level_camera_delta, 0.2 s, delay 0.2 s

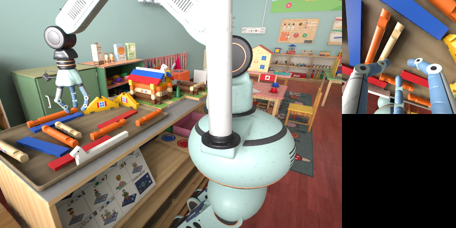R -370 274 699, 1 100 0, 58 0 81, 43, tips 0 -30 147, 26 15 147, -26 15 147. Base. Camera 1197, 0 40 92, 100 -1 0

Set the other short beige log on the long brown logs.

R475543475500502501499t500500500i500500500m499501500 B500500500
